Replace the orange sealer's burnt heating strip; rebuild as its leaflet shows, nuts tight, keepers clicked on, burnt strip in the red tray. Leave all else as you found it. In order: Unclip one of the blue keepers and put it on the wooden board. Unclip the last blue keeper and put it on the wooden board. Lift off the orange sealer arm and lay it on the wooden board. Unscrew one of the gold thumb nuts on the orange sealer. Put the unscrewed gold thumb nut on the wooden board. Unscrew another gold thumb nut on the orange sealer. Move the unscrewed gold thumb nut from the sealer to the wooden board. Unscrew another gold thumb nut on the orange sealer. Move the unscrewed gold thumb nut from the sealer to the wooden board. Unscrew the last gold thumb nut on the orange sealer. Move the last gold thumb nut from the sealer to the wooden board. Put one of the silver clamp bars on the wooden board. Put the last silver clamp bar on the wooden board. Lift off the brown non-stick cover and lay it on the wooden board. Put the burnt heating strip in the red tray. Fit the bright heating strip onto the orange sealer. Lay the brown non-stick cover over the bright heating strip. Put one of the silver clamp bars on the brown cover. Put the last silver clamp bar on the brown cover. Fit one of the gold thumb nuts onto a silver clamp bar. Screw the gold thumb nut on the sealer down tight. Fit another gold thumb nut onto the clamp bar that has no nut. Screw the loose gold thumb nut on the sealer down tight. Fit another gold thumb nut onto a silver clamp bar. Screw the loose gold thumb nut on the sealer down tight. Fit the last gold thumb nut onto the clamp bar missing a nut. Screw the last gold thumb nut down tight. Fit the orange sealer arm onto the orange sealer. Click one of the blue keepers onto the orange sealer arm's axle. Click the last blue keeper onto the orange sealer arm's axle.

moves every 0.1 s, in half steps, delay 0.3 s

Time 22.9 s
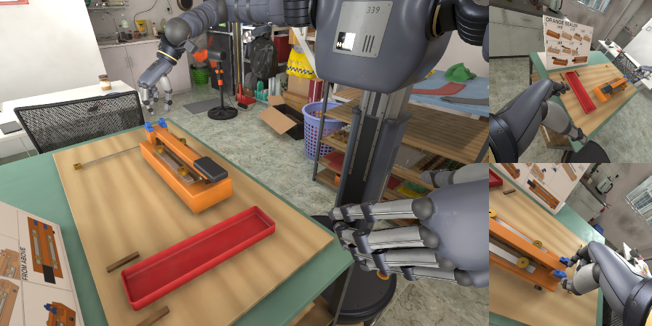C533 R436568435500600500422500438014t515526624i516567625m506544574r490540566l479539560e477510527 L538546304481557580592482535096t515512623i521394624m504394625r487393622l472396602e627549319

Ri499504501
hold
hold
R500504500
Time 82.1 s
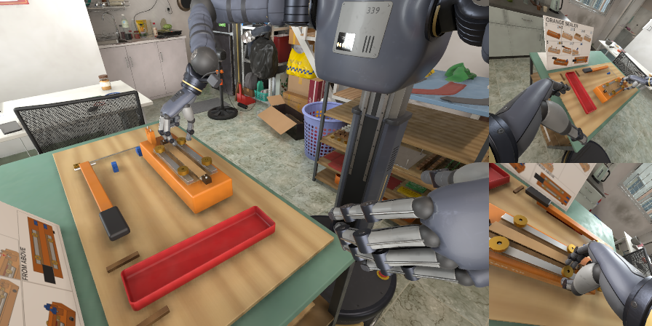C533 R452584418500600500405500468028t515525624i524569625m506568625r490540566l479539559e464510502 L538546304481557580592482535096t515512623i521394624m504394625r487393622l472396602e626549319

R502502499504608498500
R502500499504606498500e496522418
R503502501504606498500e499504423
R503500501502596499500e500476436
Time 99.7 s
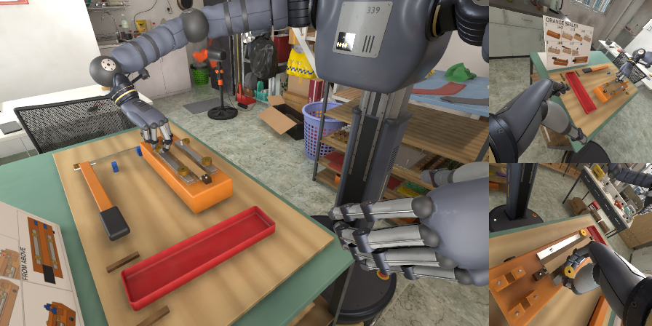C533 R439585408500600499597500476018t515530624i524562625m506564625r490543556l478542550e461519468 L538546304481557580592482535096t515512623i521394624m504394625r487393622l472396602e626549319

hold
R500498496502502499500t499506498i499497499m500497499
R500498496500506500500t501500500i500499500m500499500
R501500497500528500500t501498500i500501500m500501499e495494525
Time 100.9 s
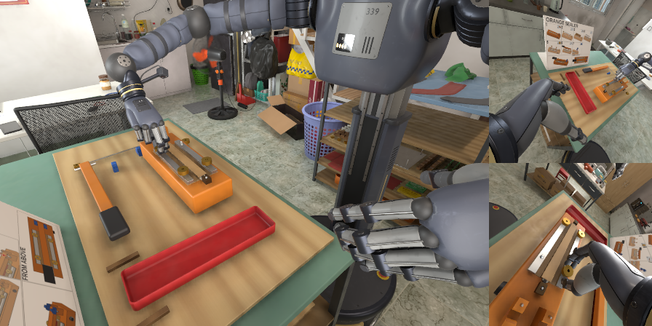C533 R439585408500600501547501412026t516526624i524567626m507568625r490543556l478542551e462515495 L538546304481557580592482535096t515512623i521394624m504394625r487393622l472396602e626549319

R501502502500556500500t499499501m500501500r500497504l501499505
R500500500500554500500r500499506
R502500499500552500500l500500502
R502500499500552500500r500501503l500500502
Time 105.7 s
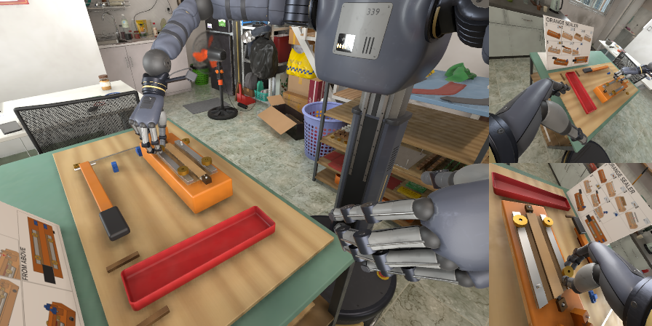C533 R440585408500600501492501400018t515530624i524563625m506564625r490543556l478541551e464509501 L538546304481557580592482535096t515512623i521394624m504394625r487393622l472396602e627549318

R499500498502404499500
R499500498502396499500
R499500498500394500500
R499500498500392500500e495504385
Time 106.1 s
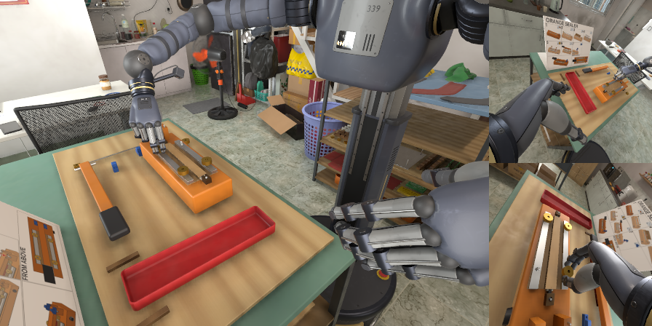C533 R439585408499600500546500411018t515531624i524563625m506564625r490543556l478541551e462518492 L538546304481557580592482535096t515512623i521394624m504394625r487393622l472396602e627548319

R501500497502402499500
R501498497504442498500e506492431
Rt498513496
hold
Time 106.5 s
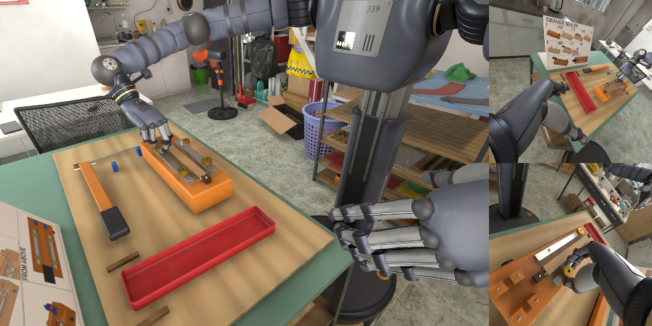C533 R439585408500600498596500471018t515531624i524563625m506564625r490543556l478541551e461520469 L538546304481557580592482535096t515512623i521394624m504394625r487393622l472396602e627549318

hold
R502500499501502502500t498509498i499496499m500496499
R502500499501514502500t500503500i500499500m500499500
R502500499500550500500t501499500i500501500m500501500
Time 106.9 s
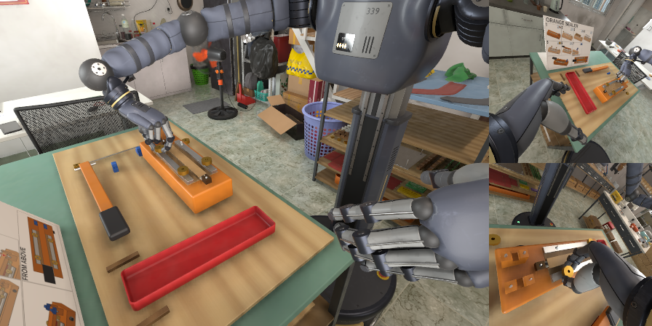C533 R439585408501600499599499487018t515530624i524563625m506564625r490543556l478541551e461519466 L538546304481557580592482535096t515512623i521394624m504394625r487393622l472396602e627549318

R500500500500586500500t501498500i500502500m500502500e497500590
R499500503502602499500t501497500i500503500m500504500
R501500502500606500500i500503500e508486607
R502500504500606500500
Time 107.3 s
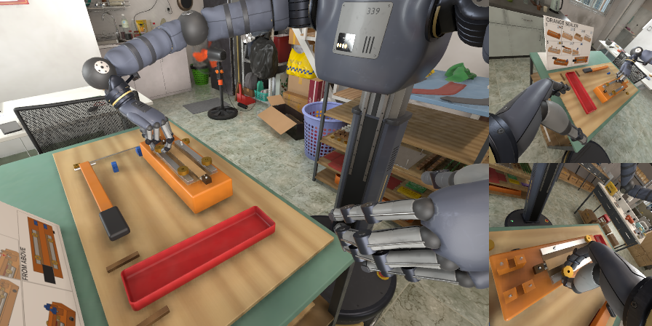C533 R439585407500600499592500461021t515528625i524565626m506565625r490543556l478541551e461519477 L538546304481557580592482535096t515512623i521394624m504394625r487393622l472396602e627549318

R501498502497602499500r500498504l500500502e514470581
R501500502498586501500t499499500r500499503l500499503
R501500502500568500500r500498507l501498506
R500502500500560500500r500500504e504472520
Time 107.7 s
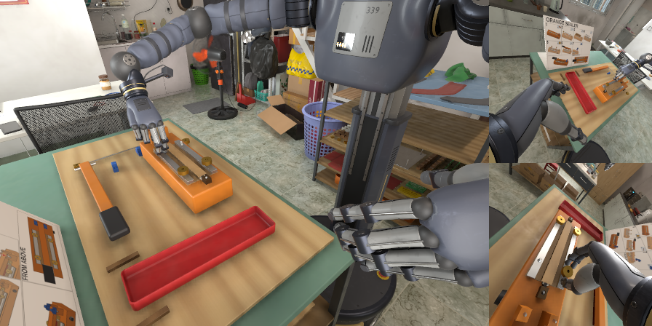C533 R439585408500600501536501407027t516526625i524568625m506568625r490543556l478541551e463515498 L538546304481557580592482535096t515512623i521394624m504394625r487393622l472396602e627548319

R500500500498556501500r500500504l500500503
R500498500500554500500r500500502l500500502e500476504
R503498501500554500500r500500502
R502500499500554500500
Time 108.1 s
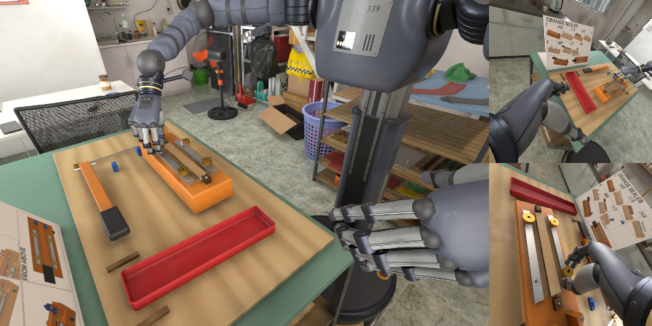C533 R439585408500600500485500401028t515525625i524568625m506568625r490541563l479539557e464509503 L538546304481557580592482535096t515512623i521394624m504394625r487393622l472396602e627549319

R499502498500556500500r500499501l501500501e497504490
R499500498500568500500r500499501
R499498498500578500500
R500498500500588500500r500500501
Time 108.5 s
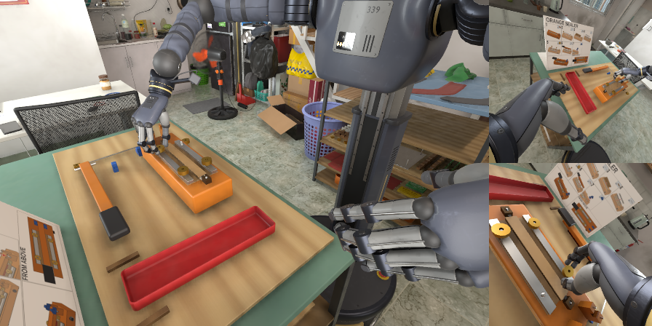C533 R440585408500600500446500416028t515525625i524568625m506568625r490541565l478539559e464508502 L538546304481557580592482535096t515512623i521394624m504394625r487393622l472396602e627549319

R500500500500598500500e484512429
R499500498500606500500
R499500498503608501500
R500502500502606499500e495518403
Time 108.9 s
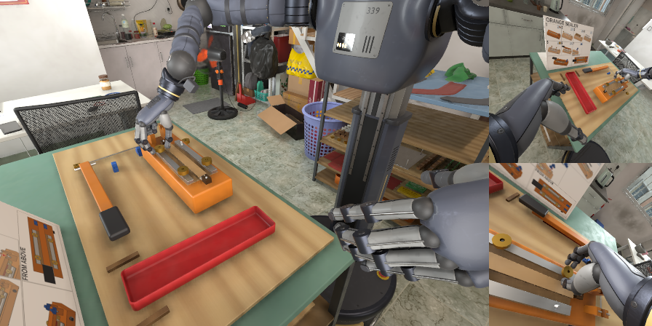C533 R440585408501600499407500462028t515525625i524568625m506568625r490540566l479539559e461511493 L538546304481557580592482535096t515512623i521394624m504394625r487393622l472396602e627549318

R501502502502606499500
R501500502502608499500
R503502501503608496500t500500499e511524419
R504502500503588496500e510502433
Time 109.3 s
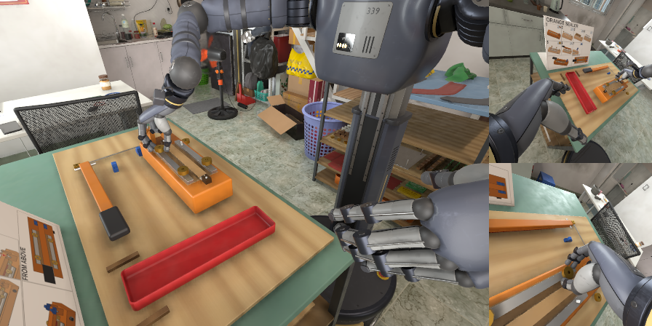C533 R439585408500600498409500541028t515525625i524568625m506568625r490540566l479539559e460515473 L538546304481557580592482535096t515512623i521394624m504394625r487393622l472396602e627549318

R502498499502558499500e506486456
R500496500500532500500
hold
hold
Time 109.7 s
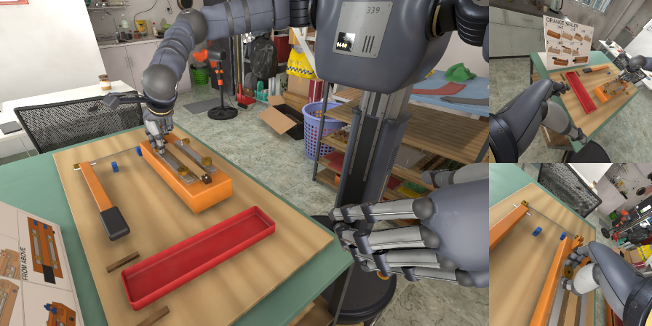C533 R439585408500600500458500591028t515525624i524568625m506568625r490540566l479539559e462516460 L538546304481557580592482535096t515512623i521394624m504394625r487393622l472396602e627549318

hold
Ri500499500m500499500
Rt500504500i500495500m500495500
Ri500495500
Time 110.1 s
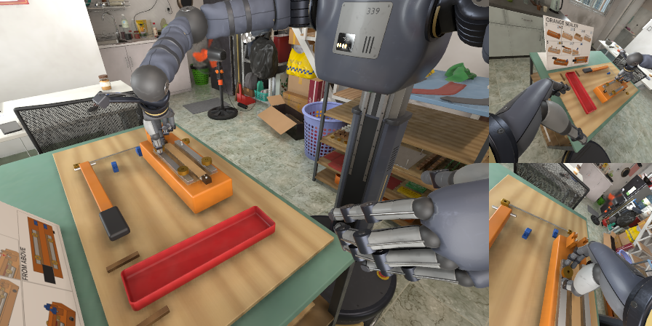C533 R439585408500600500467500594028t515525624i524568625m506568625r490540566l479539559e462516459 L538546304481557580592482535096t515512623i521394624m504394625r487393622l472396602e627549318

R500500500500498500500i500494500m500495500
R500500500500492500500t500499500i500499500m500495500
R500500500500480500500t500501500i499498500m500499500
R500502500500464500500t501507499i499496499m500498499r500500499l500500499
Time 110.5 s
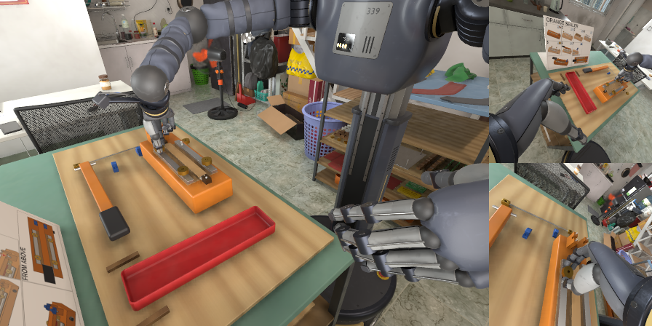C533 R439585408500600500466500594021t515527624i524564626m506564625r490540566l479539559e462516459 L538546304481557580592482535096t515512623i521394624m504394625r487393622l472396602e627549318

R499502498500434500500t501511498i499493498m500496498r500500497l500500497e492478536
R499500498500406500500t501508498i499494498m500497498
R500500500500396500500r500500497l501500497
R500500500498396501500t501508498m500496498r500500497l501501498e495474583
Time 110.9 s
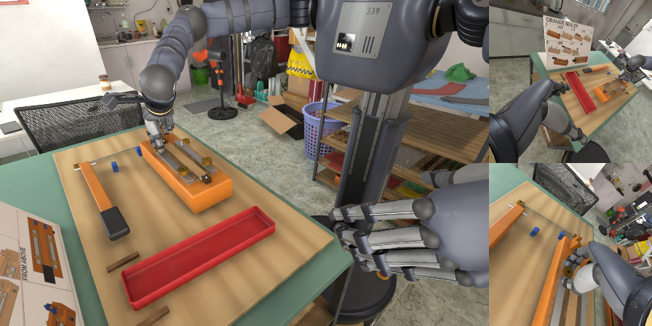C533 R439585408500600500439500579019t515529624i524563626m506563625r490540565l479539558e461514464 L538546304481557580592482535096t515512623i521394624m504394625r487393622l472396602e627549318

R500500500497396499500t500510497i499494498l501501498
R500500500500394500500t500511497i499493498m500496498r500500497l500500498e505482588
R500500500500394500500l500500498
R500500500500396500500r500501497l500500498
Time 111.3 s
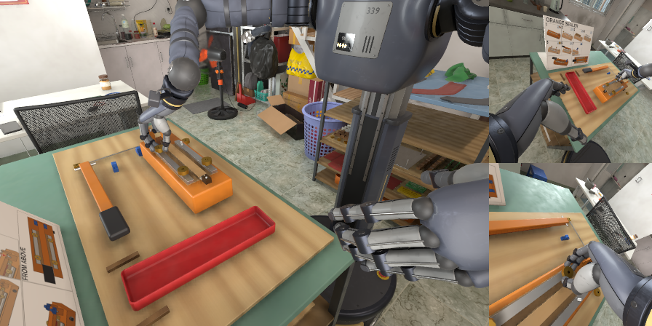C533 R439585408500600500401500511019t515528624i524563625m506562625r490540561l479540555e460509481 L538546304481557580592482535096t515512623i521394624m504394625r487393622l472396602e627549318

R500500500498406501500e514486563 Le500500500
R500500500499418498500r500501498l500501498e511474537
R500500500499426498500
R499500503499440498500e504474507
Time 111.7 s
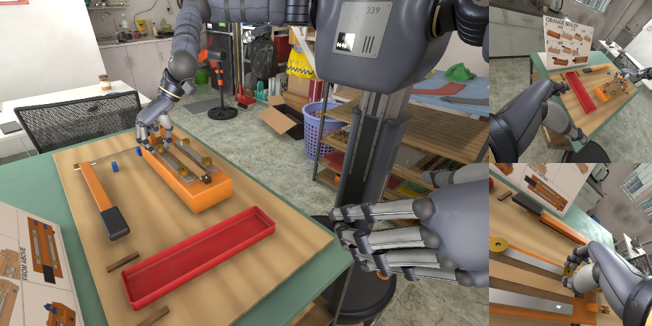C533 R439585408500600500422500438018t515529624i524563625m506562624r490541558l479540553e463506498 L538546304481557580592482535096t515512623i521394624m504394625r487393622l472396602e627549318

R499500503499450498500r500501499l500501499
R498500501500454500500
R498500501500454500500e499518503
R498500501500450500500e500546513
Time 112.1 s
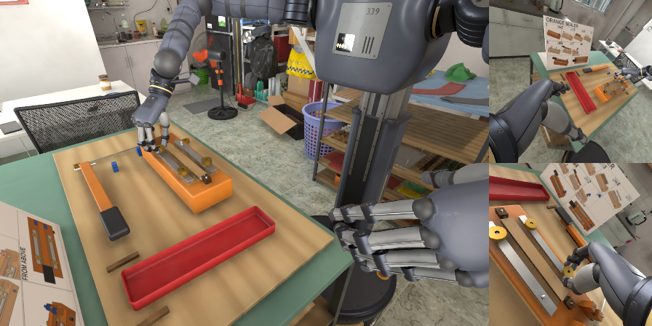C533 R440585408501600500460500408018t515529624i524563626m505562624r490542557l478541551e463500500 L538546304481557580592482535096t515512623i521394624m504394625r487393622l472396602e627549318

R498500501498446501500e500556509 Le503498501
R500500500498444501500e500554496
R500500500500440500500e497556481
R500500500500424500500
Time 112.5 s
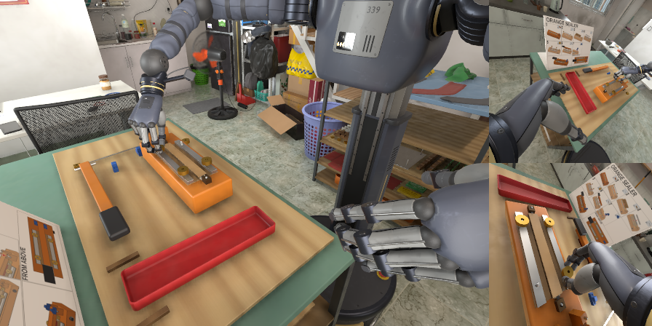C533 R439585408500600500496500400018t515529624i524563626m506562624r490542556l478542551e463508501 L538546304481557580592482535096t515512623i521394624m504394625r487393622l472396602e627548319

R500500500500406500500m501496500r499501499
R500500500500398500500m501496499
R500500500501394502500
R500502500501392502500e497508386
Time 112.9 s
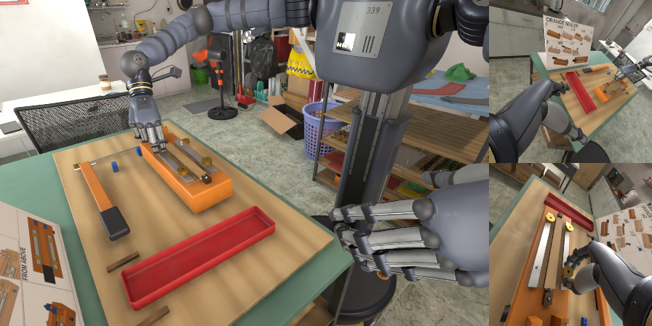C533 R439585408500600500551500414018t515529624i524563626m506562625r490542556l478542551e462518492 L538546304481557580592482535096t515512623i521394624m504394625r487393622l472396602e627548318

R500500500501398502500
R500500500501434502500
R500500500503476501500
hold
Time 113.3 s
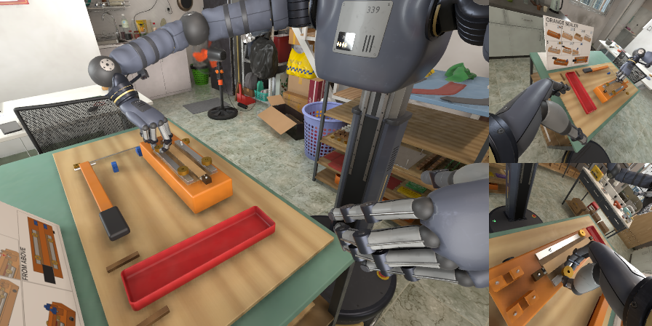C533 R439585408500600499597499476018t515529624i524563626m506562625r490543556l478542551e461520470 L538546304481557580592482535096t515512623i521394624m504394625r487393622l472396602e627548319

hold
R498500501501502502500t499509498i499494498m500497499
R498500501500512500500t500503499i500498499m500499499
R498500501500550500500t500499500i500501500m500501500e495494553
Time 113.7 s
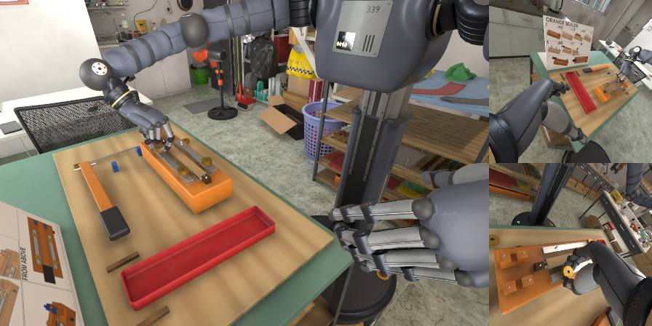C533 R439585408500600500599500486019t515529624i524563626m506562625r490543556l478542551e461520466 L538546304481557580592482535096t515512623i521394624m504394625r487393622l472396602e627548319

R500500500500588500500t501498500i500502500m500502500
R499500503500604500500t501497500i500503500m500503500
R500500504500606500500e509488609
R501498502498604501500m500501500
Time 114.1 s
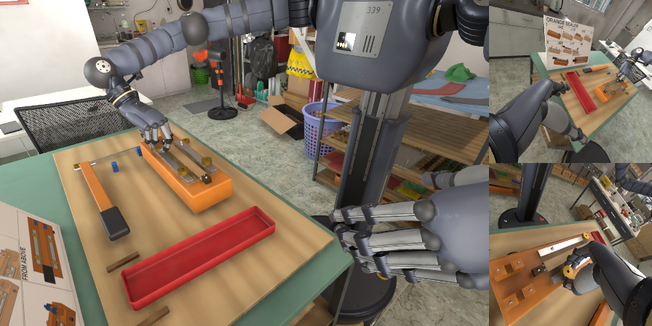C533 R439585407500600500588500452022t515527624i524565626m507564625r490543556l478542551e461520477 L538546304481557580592482535096t515512623i521394624m504394625r487393622l472396602e627548318

R502498499498600501500t500501500e512470577
R502500499498586501500t500501500i499502500m500502500r500499501l500499501
R500500500498568501500r500499502e507468535
R500500500497558499500t499499500r500500505l500499504
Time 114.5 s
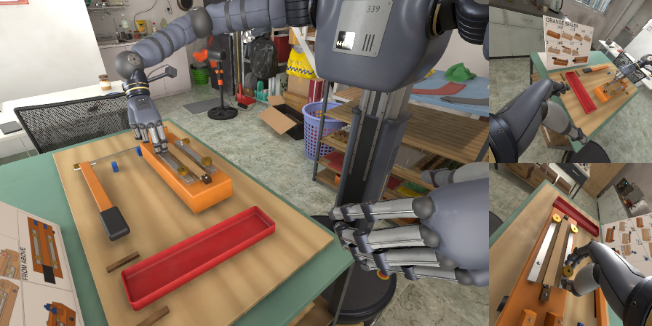C533 R439585408500600501528501404026t516525624i524567625m507566625r490543556l478542551e463515498 L538546304481557580592482535096t515512623i521394624m504394625r487393622l472396602e627548319

R500498500499556498500r500499504l501497505
R503500501500556500500r500498506l501498506e500476504
R502500499500556500500r500499504
R501500497500554500500r500499504l500501503
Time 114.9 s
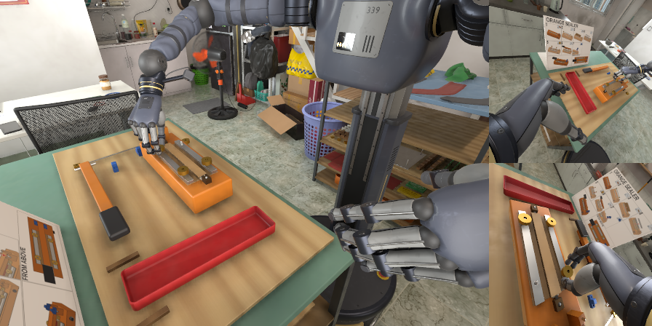C533 R439585408500600500480500402028t515525624i524569626m507568625r490542560l478540554e464510503 L538546304481557580592482535096t515512623i521394624m504394625r487393622l472396602e627548318

R500500500500560500500r500500502l501500502
R500500500500572500500r500500502
R499500498500582500500e489510463
R499498498500592500500
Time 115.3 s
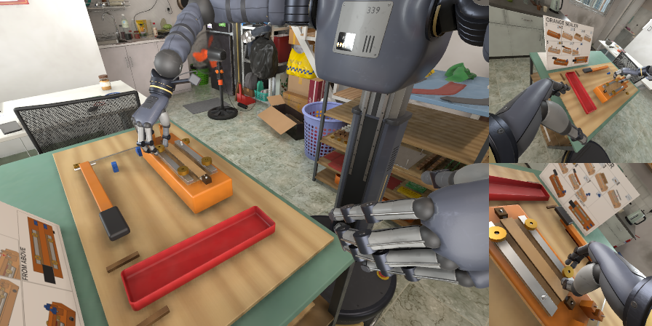C533 R440585408500600500441500419028t515525624i524569626m507568625r490540565l478539559e464509503 L538546304481557580592482535096t515512623i521394624m504394625r487393622l472396602e627548318

R499498498501602502500
R500502500503606501500e485518410
R500502500502606499500
R500500500502608499500e496516404
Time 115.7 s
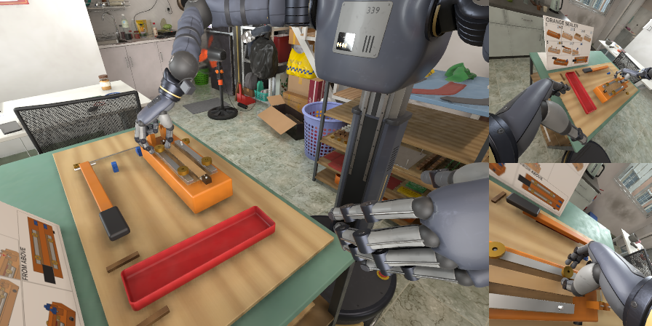C533 R439585408500600499403500476028t515525624i524569626m507568625r490540566l479539560e461512492 L538546304481557580592482535096t515512623i521394624m504394625r487393622l472396602e627548318

R500500500502608499500
R502498499502606499500
R503502501503604496500e511520424
R503502501503582496500e509498441
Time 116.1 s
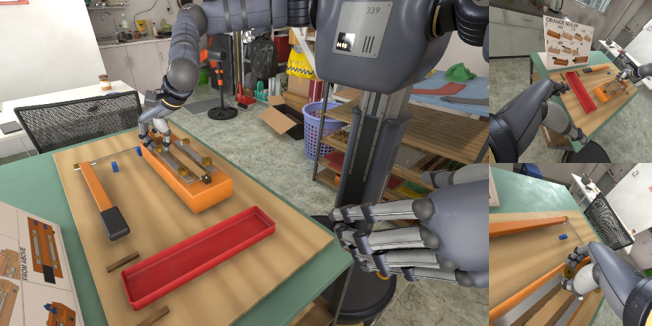C533 R439585407499600499416500554028t515525624i524569626m507568625r490540566l479539560e460516472 L538546304481557580592482535096t515512623i521394624m504394625r487393622l472396602e627548318

R503498501502554499500e505488459
R501498502500528500500
R500498500
hold
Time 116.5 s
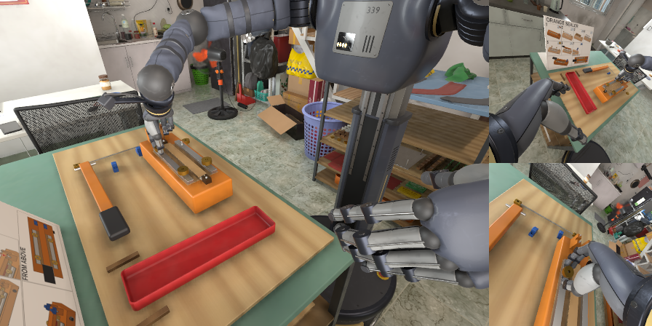C533 R439585408500600500463500593028t515525624i524569626m507568625r490540566l479539560e462518460 L538546304481557580592482535096t515512623i521394624m504394625r487393622l472396602e627548318

hold
Rt500501501i500497500m500498501e499492498
Rt500503501i500495500m500496501
R500500500500496500500t500504500i500495500m500495500e499486494
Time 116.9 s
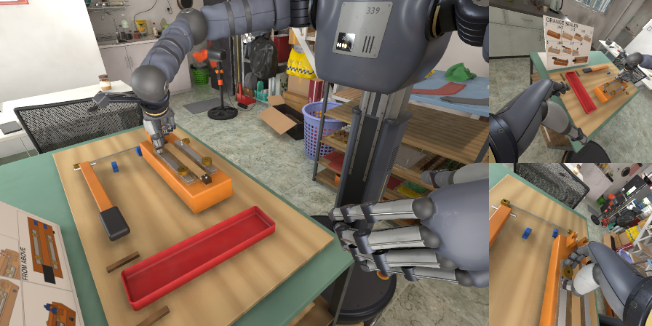C533 R439585408500600499467501594028t515525624i524569626m507568625r490540566l479539560e462518459 L538546304481557580592482535096t515512623i521394624m504394625r487393622l472396602e627548318

R500500500500492500500t500506500i500494500m500494500e499482498
R500500500500480500500t500503500i500494500m500499500
R498500501500464500500t500503499i500498499m500497499
R500500500500434500500t500509497i499496498m499496497r500500498l500501498
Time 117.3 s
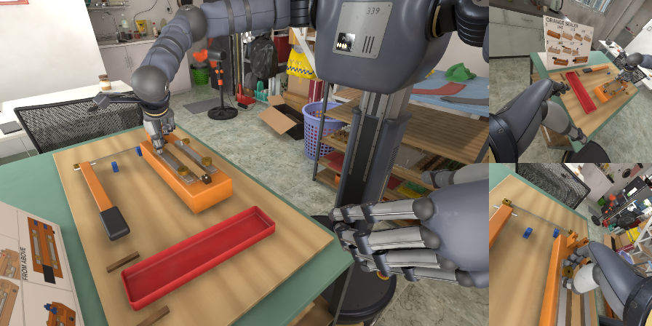C533 R439585407500600500464501593021t515528625i524564626m507564626r490540566l479539560e462514459 L538546304481557580592482535096t515512623i521394624m504394625r487393622l472396602e627548318

R500500500500408500500t501514496i499494498m499493497r500500497l500500497e489472560
R500500500500396500500i499494498r500500497l501500497
R498498501498394501500i499493498r500500497l501500497
R498498501498396501500r500500497
